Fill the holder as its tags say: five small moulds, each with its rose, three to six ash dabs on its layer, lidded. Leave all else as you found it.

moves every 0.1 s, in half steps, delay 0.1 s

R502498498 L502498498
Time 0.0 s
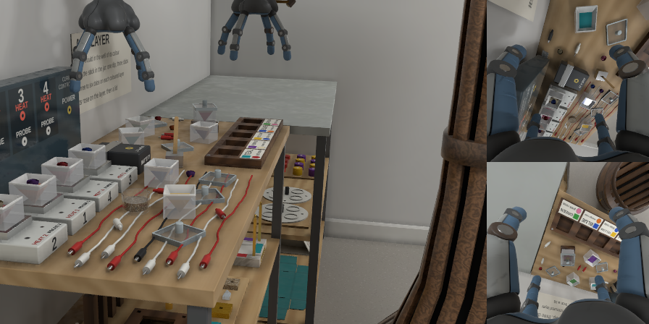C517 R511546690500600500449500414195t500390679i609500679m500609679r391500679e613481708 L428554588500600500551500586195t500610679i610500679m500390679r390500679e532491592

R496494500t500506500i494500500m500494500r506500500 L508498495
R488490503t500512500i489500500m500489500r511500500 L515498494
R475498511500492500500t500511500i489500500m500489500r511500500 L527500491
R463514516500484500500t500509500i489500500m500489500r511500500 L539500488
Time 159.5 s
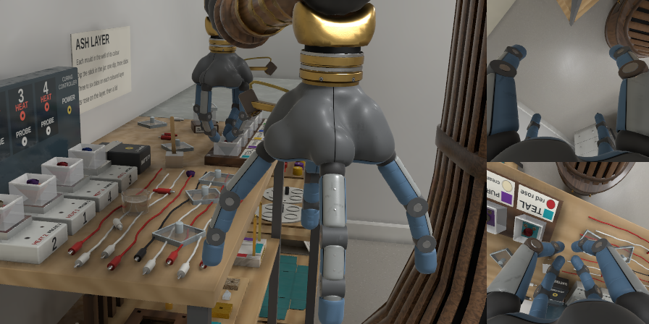C517 R491580575501600501448501415026t500477679i523500679m500523679r477500679e511486676 L521569392500600500503500600195t500610679i610500679m500390679r390500679e502510494

R494504444500462502500e458486444
R494504444500464502500e462490444
R494506444498464500500e466492445
R494508444498464500500
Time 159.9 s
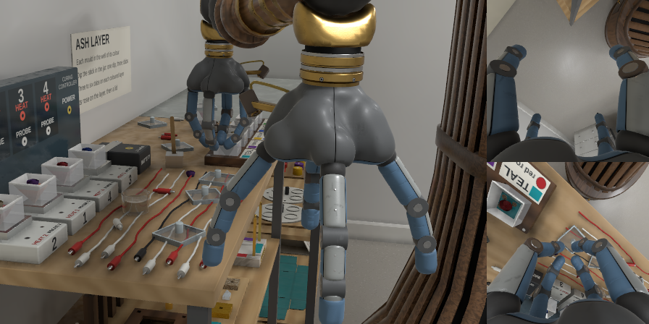C517 R489582562500600501474501403026t500477679i523500679m500523679r477500679e502484663 L522569392500600500503500600195t500610679i610500679m500390679r390500679e502510494

R494508442498464500500
R494508442498464500500
R494510440500464500500
R493512436500464500500e474494428
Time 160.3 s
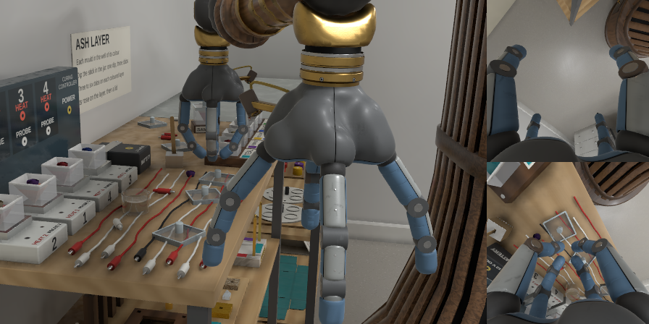C517 R487584549501600501502501400026t500477679i523500679m500523679r477500679e496483650 L521569392500600500503500600195t500610679i610500679m500390679r390500679e502510494

R493514430498466502500e478496426
R493516432498470502500e484500429
R495516450498478500500
R497514470498486500500
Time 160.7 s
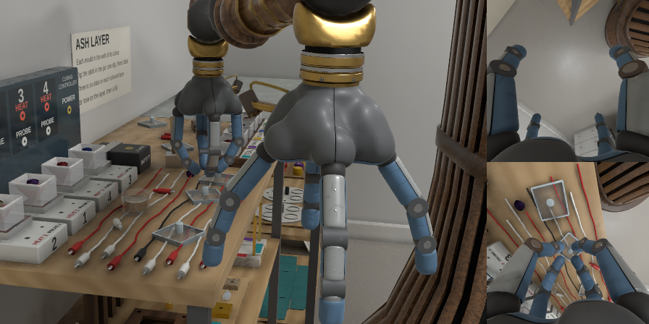C517 R485588534500600501527501404026t500477679i523500679m500523679r477500679e491482633 L521569392500600500503500600195t500610679i610500679m500390679r390500679e502510494

R501508488
hold
R502498502
hold
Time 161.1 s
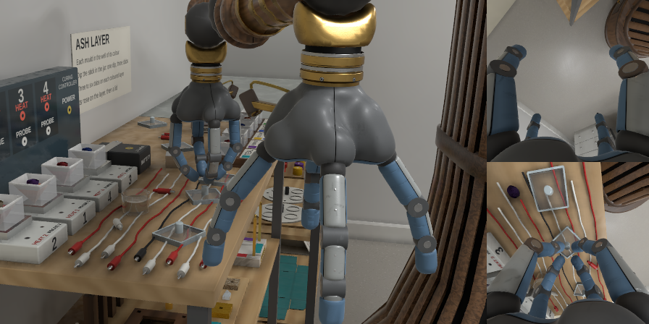C517 R485589531500600500531500405026t500477679i523500679m500523679r477500679e490483629 L522569393500600500503500600195t500610679i610500679m500390679r390500679e502510494

R502500502
R500514502
R500526504
R502528504
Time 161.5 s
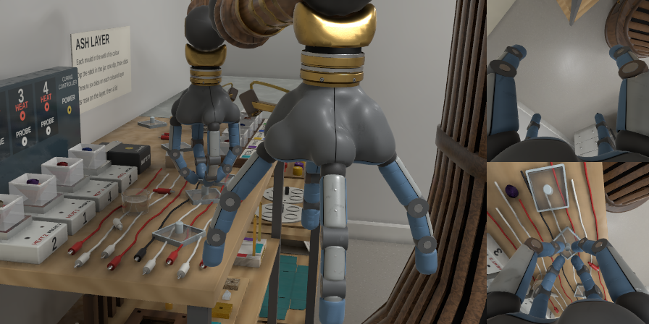C517 R485592531500600500531500405026t500477679i523500679m500523679r477500679e491484629 L522569392500600500503500600195t500610679i610500679m500390679r390500679e502510494

R500524502t500503500i498500500m500498500r503500500
R500516502500500502500t500505500i495500500m500496500r505500500
R504506502t500505500m500495500
Rt500505500i495500500m500495500r505500500
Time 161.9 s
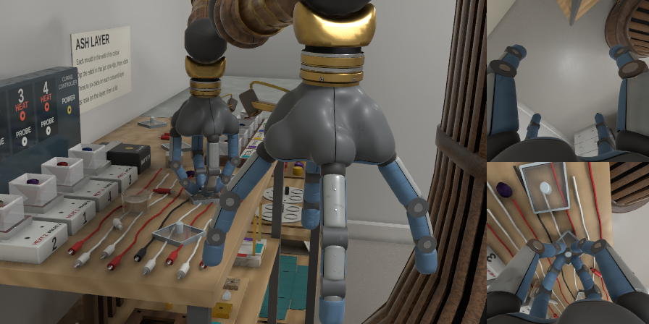C517 R485597531500600500531500405020t500481679i520500679m500520679r480500679e492487628 L521569392500600500503500600195t500610679i610500679m500390679r390500679e502510494

Rt500505500i495500500m500495500r505500500
Rt500505500i495500500m500495500r505500500
Rt500505500i495500500m500495500r506500500
Rt500502499i497500499m500497499r503500499
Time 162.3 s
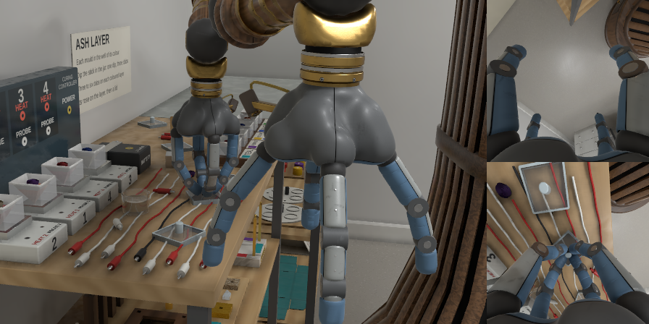C517 R485596531500600500531500405011t500486680i516500680m500516680r485500680e492487628 L522569392500600500503500600195t500610679i610500679m500390679r390500679e502510494

Rt500504497i493500496m500493496r507500496
R502498504t500507495i489500493m500488493r511500493
R503484508t500509494i488500492m500487492r512500492
R504468520t500508495m500488493e494480521
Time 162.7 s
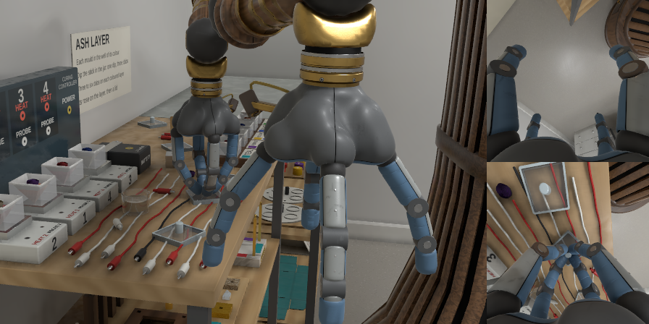C517 R485596532500600500531500405009t500486679i515500679m500515679r486500679e492487628 L521569392500600500503500600195t500610679i610500679m500390679r390500679e502510494

R509458547500502500500e495472547
R512456573500506500500i489500494e502472574
R516462591500506500500r511500494e511474589
R517468601500506498500e518474597
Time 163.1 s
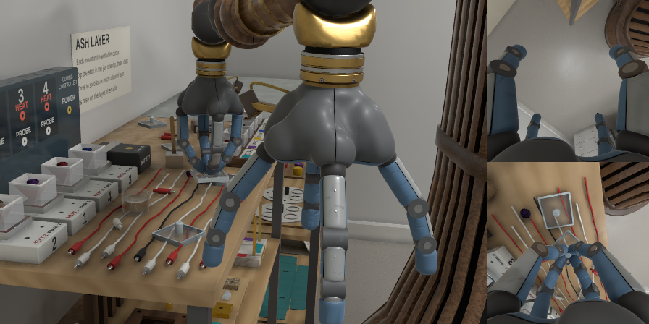C517 R487587543499600500528500404009t500486678i514500678m500515679r486500678e492482639 L522569392500600500503500600195t500610679i610500679m500390679r390500679e502510494

R519476605500508498500e524474596
R517478603500508500500
R517480603502508500500
R517484605502510498500
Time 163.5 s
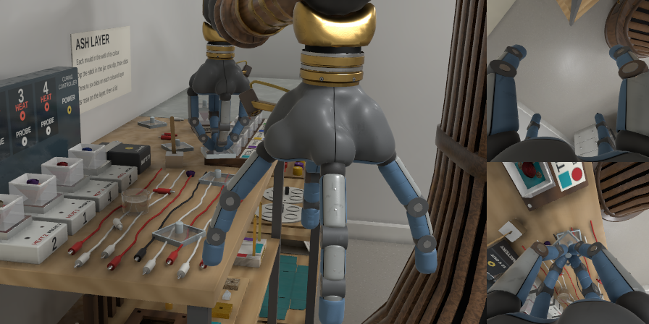C517 R490582566499600499523500403009t500486678i514500678m500515679r486500678e497476661 L521569392500600500503500600195t500610679i610500679m500390679r390500679e502510493

R519486607502510498500e548474589
R517486607502510500500e549466585
R517488605502510500500e553464583
R519490605500510498500e561466580
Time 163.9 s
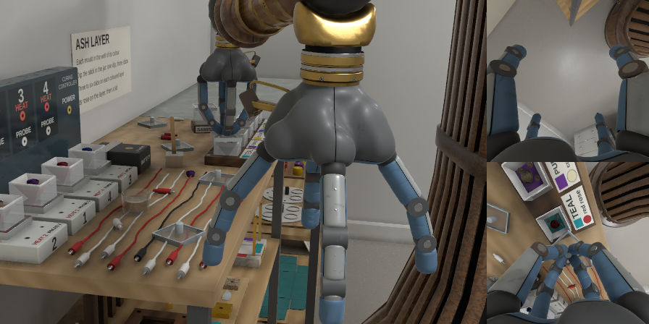C517 R494579590499600500515500401009t500486678i514500678m500515679r486500678e509470682 L522569393500600500503500600195t500610679i610500679m500390679r390500679e502510493

R519490605500512498500e567466577
R519490605502512500500e568464571
R517490605502510500500e569460565
R517492605502510500500e573460561
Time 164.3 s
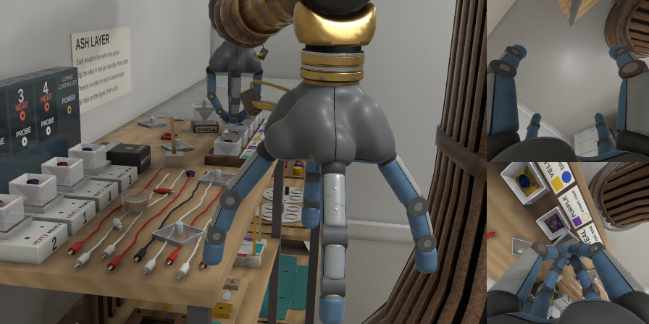C517 R498577613500600500507500400009t500486678i514500678m500515679r486500678e524462700 L522569393500600500503500600195t500610679i610500679m500390679r390500679e502510493

R517494603500512500500e574460554
R519494603500512500500
R519492605502510500500
R519494605502510498500
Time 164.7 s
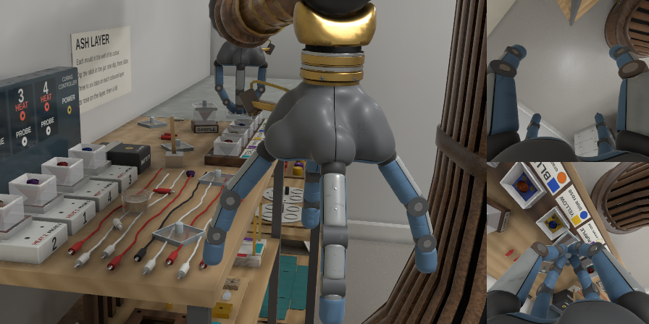C517 R502575636499600500498500400009t500486678i514500678m500515679r486500678e542452714 L522569393500600500503500600195t500610679i610500679m500390679r390500679e502510493

R517496603502510500500
R517494603500508500500
R519494605500508500500
R519496605502510500500e560462518
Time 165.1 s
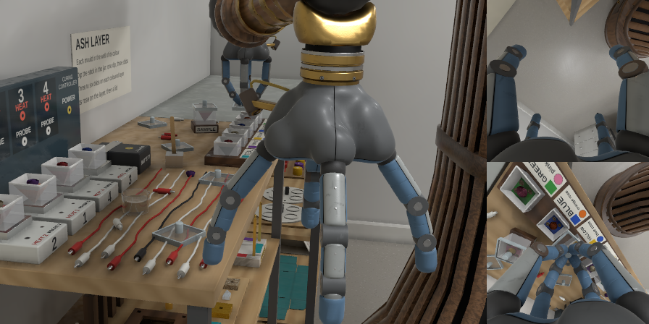C517 R506574660500600500491500400009t500486678i514500678m500515679r486500678e560443722 L522569393500600500503500600195t500610679i610500679m500390679r390500679e502510494

R517498603502508500500e566484515
R516498599500506500500e582504515
R518502591500506500500e563504509
R514502577502506500500e535490504
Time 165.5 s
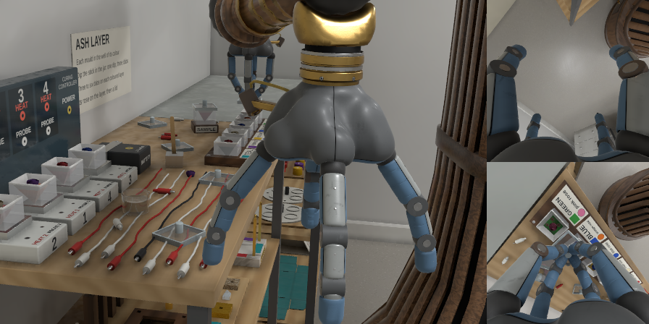C517 R509574683500600500485500401009t500486678i514500678m500515679r486500678e577439725 L521569393500600500503500600195t500610679i610500679m500390679r390500679e502510494

R510504555
R505504532
R503500514
R504498504
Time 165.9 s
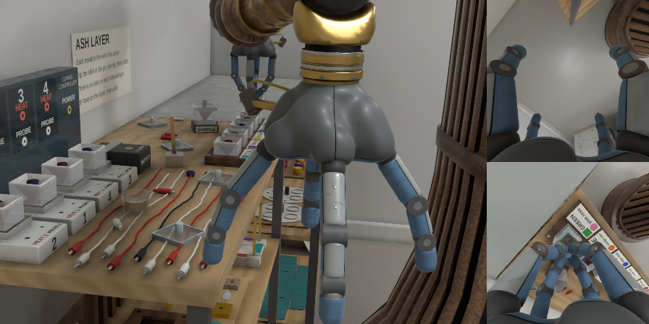C517 R511576694500600500484500401009t500486678i514500678m500515679r486500678e583438726 L521569393500600500503500600195t500610679i610500679m500390679r390500679e502510494

hold
hold
hold
hold
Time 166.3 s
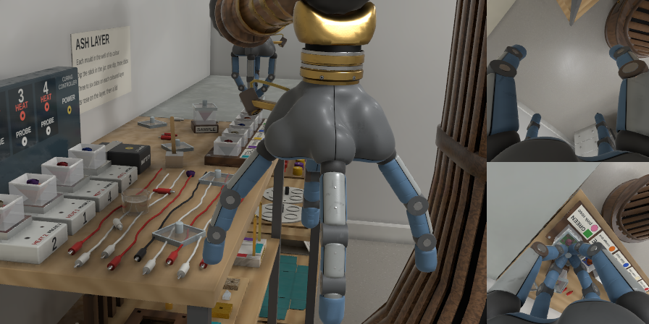C517 R511576694500600501484501401009t500486678i514500678m500515679r486500678e584438726 L522569393500600500503500600195t500610679i610500679m500390679r390500679e502510494

R500498496
hold
Rt500507496m500487492
hold
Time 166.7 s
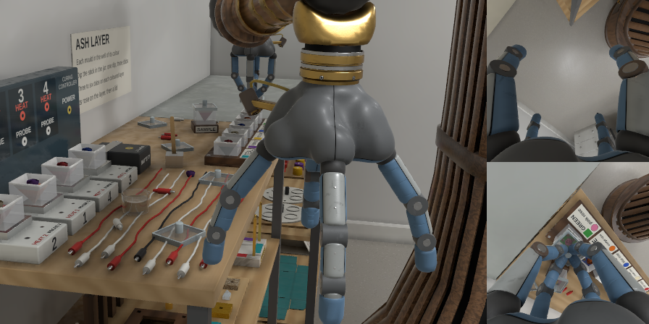C517 R511576694500600501484501401009t500486678i514500678m500515679r486500678e583438726 L521569393500600500503500600195t500610679i610500679m500390679r390500679e502510494

hold
R512512503491502511500
R519526506486502520500
R517524506488500517500
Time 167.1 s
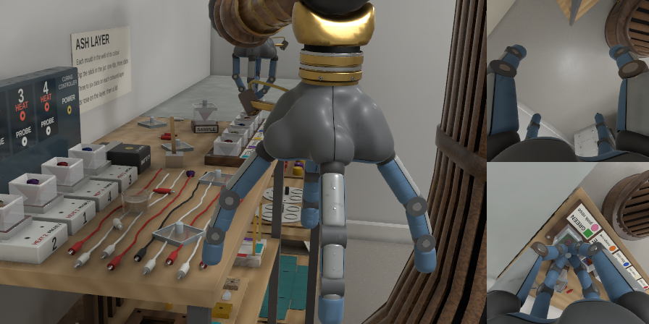C517 R512578694495600497483496402009t500486678i514500678m500514678r486500678e587439726 L521569393500600500503500600195t500610679i610500679m500390679r390500679e502510494

R508516503493500511500
R502514500
R498510496500500502500
R495504492
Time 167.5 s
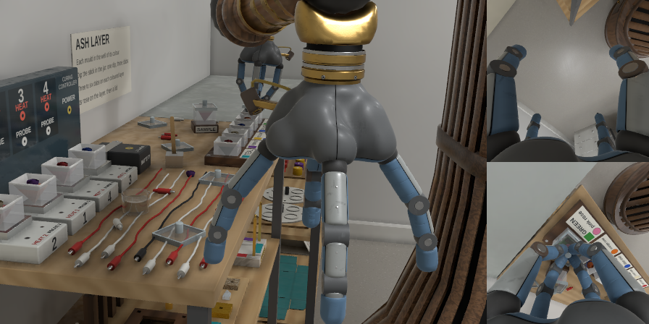C517 R513582695489599492483490402009t500486678i514500678m500514678r486500678e596444726 L522569393500600500503500600195t500610679i610500679m500390679r390500679e502510494

R493500491
R493502491505500493500
R495504494509500489500
R497506494511500487500
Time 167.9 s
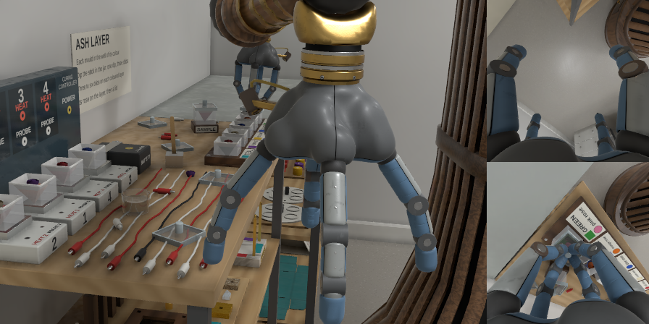C517 R512583694492600495483493402009t500486678i514500678m500514678r486500678e593445726 L522568393500600500503500600195t500610679i610500679m500390679r390500679e502510494

R498506496510500485500t500506497i492500496m500491495r508500496
Rt500502499i497500499m500497499r503500499
R502496498t500499500i501500500m500501500r499500500
Rt500499500i501500500m500501500r499500500
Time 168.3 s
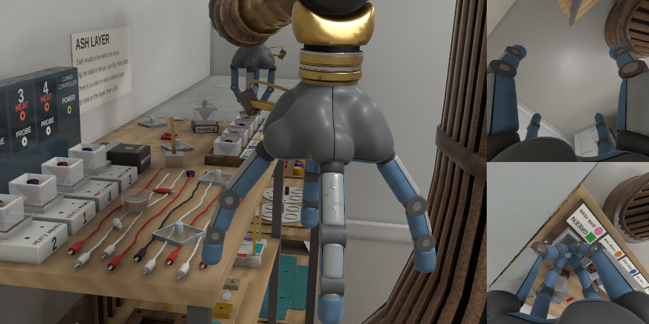C517 R511585694500600500483500401010t500486679i515500679m500515679r485500679e584446726 L521569393500600500503500600195t500610679i610500679m500390679r390500679e502510494

Rt500498499i502500499m500502499r498500499
Rt500498499i502500499m500502499r498500499
Rt500496500i504500500m500504500r496500500
Ri503500500m500503500r496500500
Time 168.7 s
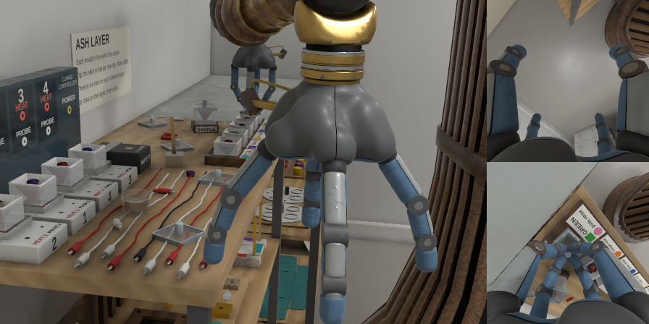C517 R511584694499600500483500401016t500482678i518500678m500518678r483500678e584445726 L522569393500600500503500600195t500610679i610500679m500390679r390500679e502510494

R502496498t500496501i503500501m500503501r496500501
R504482498t500497500i503500500m500503500r496500500
R500466498t500497500
R486454499500502500500i502500500m500502500r498500500e484464500
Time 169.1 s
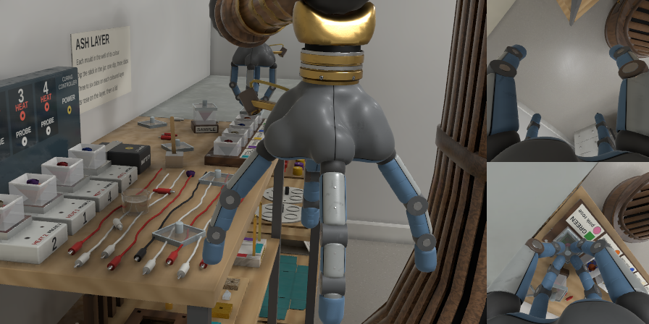C517 R511582693499600500483500401023t500479679i521500678m500521678r479500679e584444726 L521569393500600500503500600195t500610679i610500679m500390679r390500679e502510494

R470450497500506500500e474468499
R443458498500512500500e459488496
R421472498500516500500e441502494
R409486498500520500500e426518488
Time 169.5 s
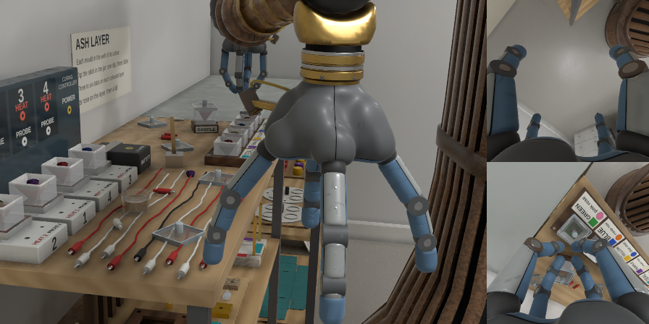C517 R501573694499600500476500403025t500477679i522500678m500522678r477500679e580438726 L522569393500600500503500600195t500610679i610500679m500390679r390500679e502510494

R405496498500522500500e422526484
R403504500500524500500e419530480
R405508500500526500500e423532478
R405512498500526502500e425538474
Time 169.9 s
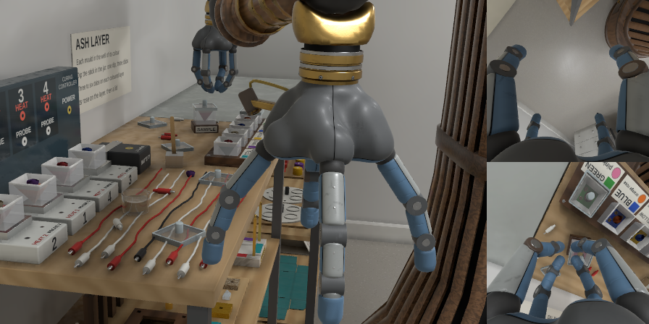C517 R480573694500600499459500409026t500477679i522500678m500522678r477500679e564443723 L521569393500600500503500600195t500610679i610500679m500390679r390500679e502510494

R405514498502528502500e424538470
R407518498502528502500e422542464
R407524498500524502500e423544460
R409526500500522502500e423544454
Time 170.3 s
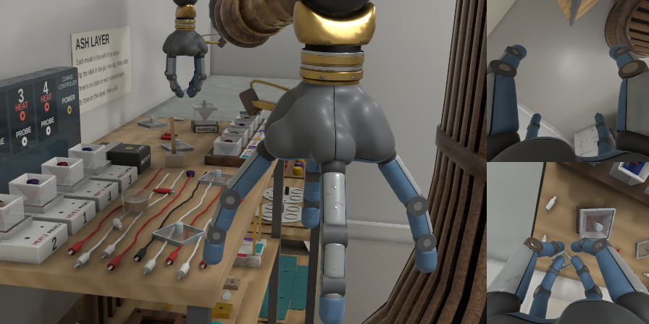C517 R455578694500600499439499420026t500477679i522500678m500522678r477500679e543453714 L521569393500600500503500600195t500610679i610500679m500390679r390500679e502510494

R415532499502522502500e426548449
R426532500502518502500e434546449
R444532500502512502500e445542454
R466526500502506504500
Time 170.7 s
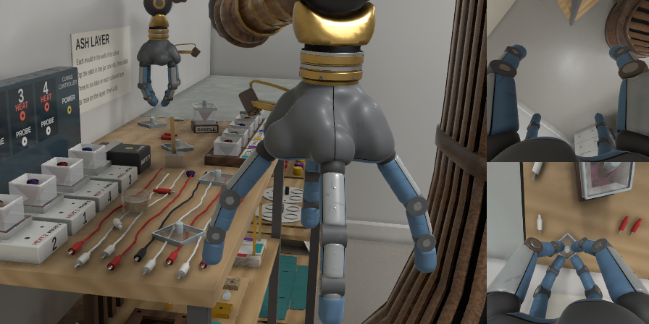C517 R440585694501600499430500429026t500477679i522500678m500522678r477500679e532461706 L521569393500600500503500600195t500610679i610500679m500390679r390500679e502510494

R484522500502504504500
R494510501
hold
hold
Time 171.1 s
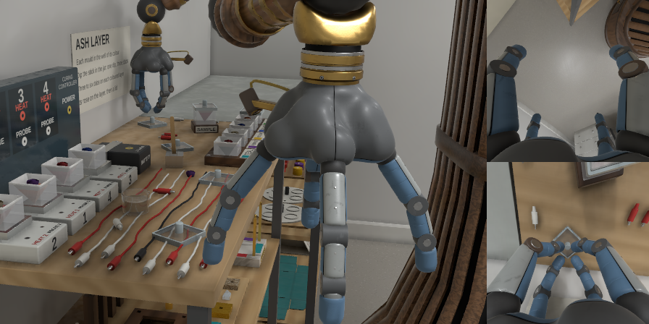C517 R436589694500600500428500431026t500477679i522500678m500522678r477500679e527466701 L522569393500600500503500600195t500610679i610500679m500390679r390500679e502510494

hold
R502514500
R502530500
R502532498
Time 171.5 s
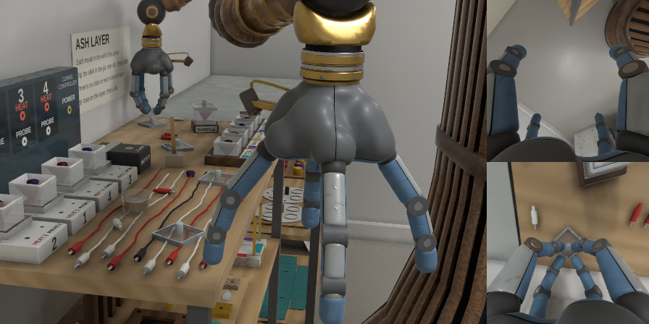C517 R436591694500600500428500431026t500477679i522500678m500522678r477500679e527467701 L522569393500600500503500600195t500610679i610500679m500390679r390500679e502510494

R502526498t500502500i498500500m500498500r502500500
R502514500t500505500i496500500m500496500r504500500
R504504500r505500500
Rt500505500i495500500m500496500r505500500
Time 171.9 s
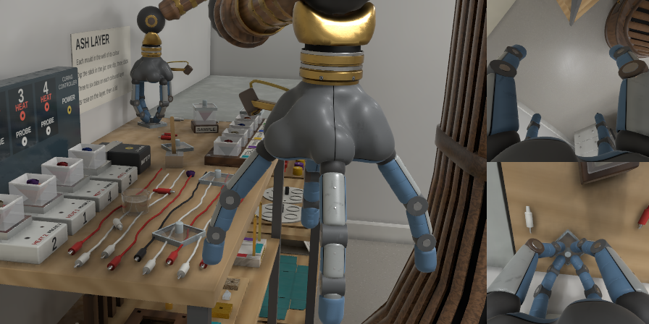C517 R436596694500600500428499431020t500480679i520500679m500520679r480500679e526471699 L521569393500600500503500600195t500610679i610500679m500390679r390500679e502510494

Rt500505500i495500500m500495500r505500500
R502498498t500505500i495500500r505500500
Rt500505500i495500500m500495500r505500500
Rt500501499i499500499m500499499r501500499
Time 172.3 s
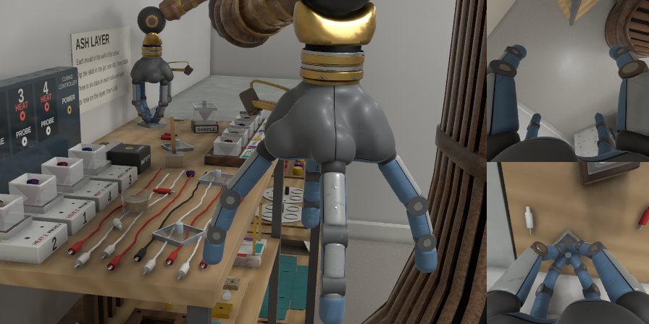C517 R436596694499600500428499431011t500485679i516500679m500516679r484500679e526472699 L522569393500600500503500600195t500610679i610500679m500390679r390500679e502510494

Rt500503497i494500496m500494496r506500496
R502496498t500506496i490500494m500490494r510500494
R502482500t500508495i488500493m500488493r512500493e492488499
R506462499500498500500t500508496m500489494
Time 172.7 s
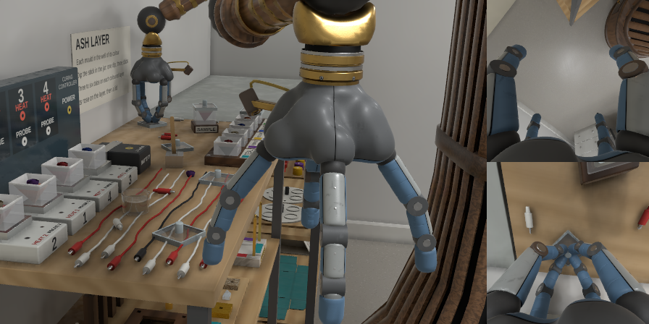C517 R436596694500600500428500431010t500486678i514500678m500515678r486500678e526472699 L521569393500600500503500600195t500610679i610500679m500390679r390500679e502510494

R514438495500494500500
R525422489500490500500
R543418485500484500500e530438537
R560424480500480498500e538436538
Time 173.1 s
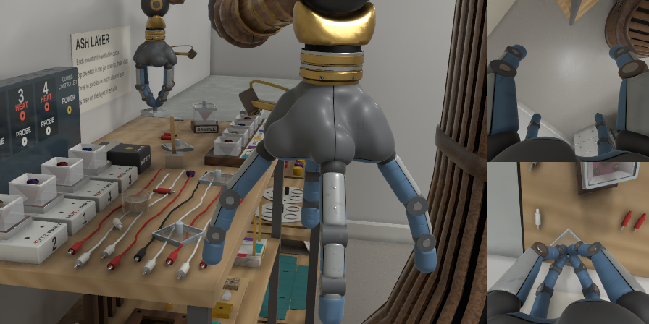C517 R440582693499600500432500427003t500489677i511500676m500512676r489500677e530462705 L521569393500600500503500600195t500610679i610500679m500390679r390500679e502510493

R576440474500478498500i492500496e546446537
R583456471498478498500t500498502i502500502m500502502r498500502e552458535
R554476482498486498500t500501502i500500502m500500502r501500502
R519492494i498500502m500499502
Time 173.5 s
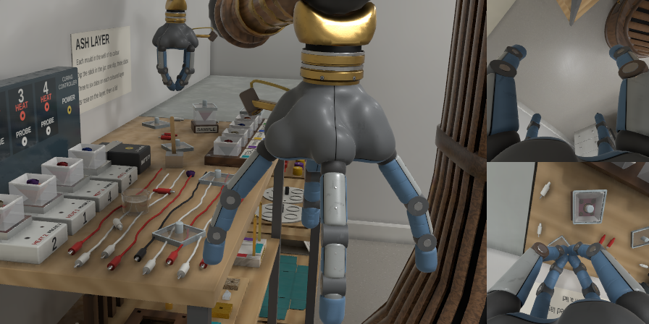C517 R455570688499600501444500417006t500488678i512500678m500513678r487500678e542449714 L522569393500600500503500600195t500610679i610500679m500390679r390500679e502510493

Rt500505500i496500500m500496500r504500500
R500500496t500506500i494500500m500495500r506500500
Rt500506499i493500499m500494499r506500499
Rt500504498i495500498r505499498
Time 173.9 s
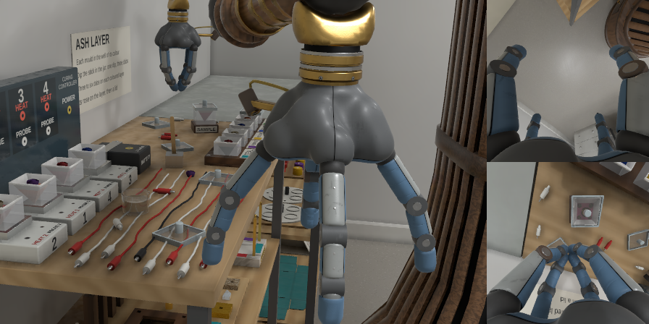C517 R456571688500600500445500416004t500489681i512500681m500513680r488501681e543448715 L521569393500600500503500600195t500610679i610500679m500390679r390500679e502510494

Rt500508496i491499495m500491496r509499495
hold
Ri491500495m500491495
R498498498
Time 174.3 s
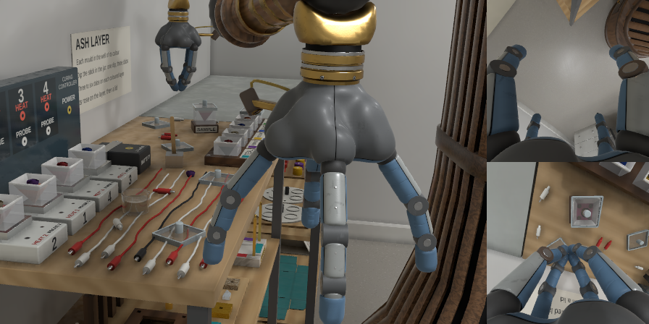C517 R456570688500600500445500417002t500490681i511500681m500512681r489501681e543448715 L522569393500600500503500600195t500610679i610500679m500390679r390500679e502510494

R492494501t500507496i492500496m500492496r508500496
R484498504500502500500t500505496i493500496m499493496r507500496
R475514509500506500500t500499497i500500497m499499497r500500497
R465532512500510500500t500489499i508500498m499508498r492500498
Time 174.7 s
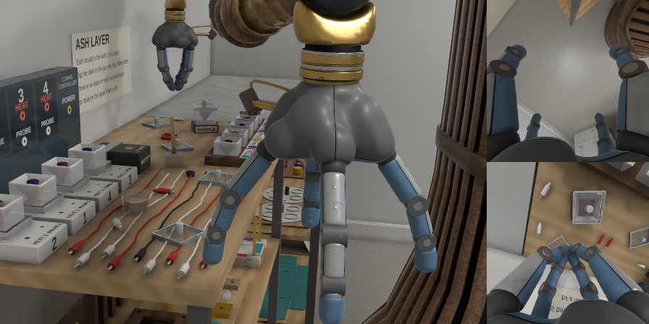C517 R453571688500600499444500417002t500490680i511501681m500512681r489501680e542449714 L522569393500600500503500600195t500610679i610500679m500390679r390500679e502510494

R455548513502516502500t500487499i512501499m499511499r488500499
R453556513502520502500e452550463
R461554510500518500500e458546462
R473544507500514502500i503500500m500503500e469540469
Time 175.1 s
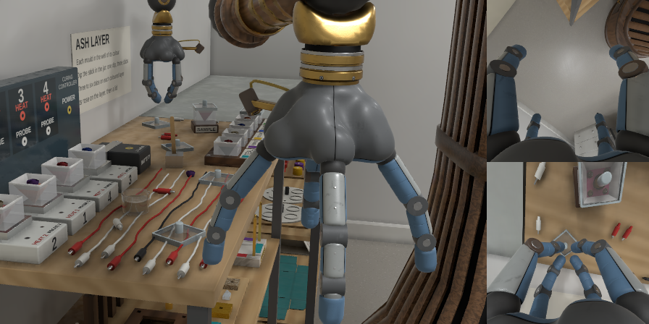C517 R443582692501600500434500425025t500477679i522501679m499521679r478501679e534458708 L521569393500600500503500600195t500610679i610500679m500390679r390500679e502510494

R486530503502508502500i501499500
R494518503502504502500t500501500i500499500m501500500r500499500
R498506500
hold
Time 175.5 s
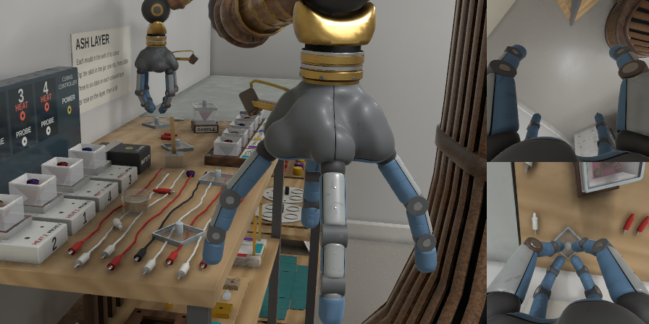C517 R440589693500600500430500429027t500477679i523501679m499523679r477500679e530464704 L522569393500600500503500600195t500610679i610500679m500390679r390500679e502510494

Rr501500500
hold
R502504500
R502518500
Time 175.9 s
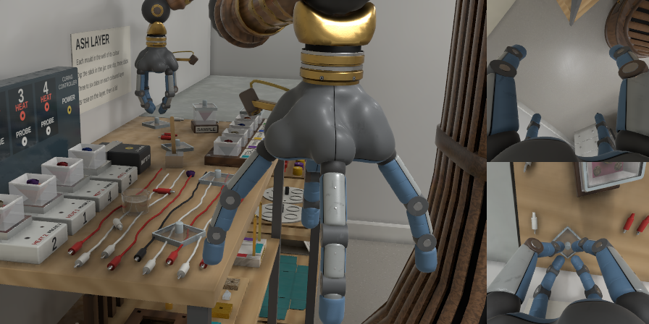C517 R440589693500600500430500429026t500477679i523500679m500523679r477500679e529465704 L522569393500600500503500600195t500610679i610500679m500390679r390500679e502510494

R502530498500502500500
R500530498
R500522500t500505500i495500500m500495500r505500500
R502512500
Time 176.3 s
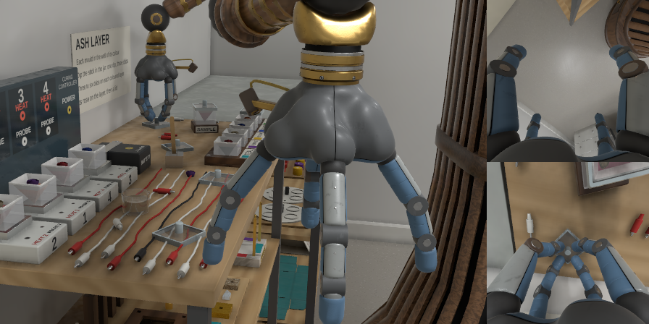C517 R439595693500600500429500429026t500478679i523500679m500523679r477500679e528469701 L521569393500600500503500600195t500610679i610500679m500390679r390500679e502510494

Rt500505500i494500500m500494500r506500500
Rt500505500i494500500m500494500r506500500
Rt500505500i494500500m500494500r506500500
Rt500506499i494500499m500494499r506500499
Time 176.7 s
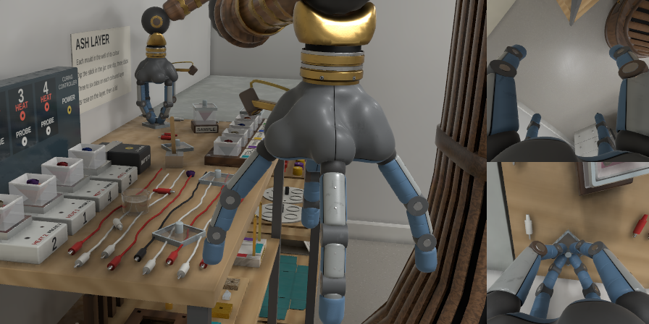C517 R439597693500600500429500429013t500484679i517500680m500516680r484500680e528471701 L522569393500600500503500600195t500610679i610500679m500390679r390500679e502510494

Rt500502499i497500499m500497499r503500499
Rt500504497i493500496m500493496r507500496
Rt500507495i489500493m500488493r511500493
Rt500509495i486500492m500486492r513500492
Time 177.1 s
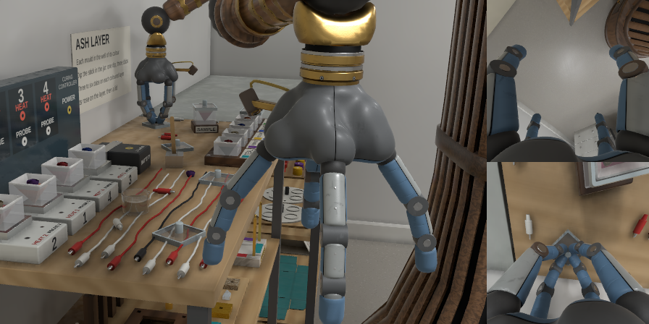C517 R439597693500600500429500429010t500485679i515500680m500515680r486500680e528470701 L522569393500600500503500600195t500610679i610500679m500390679r390500679e502510494

hold
Ri487500493m500488493
R504496500
hold
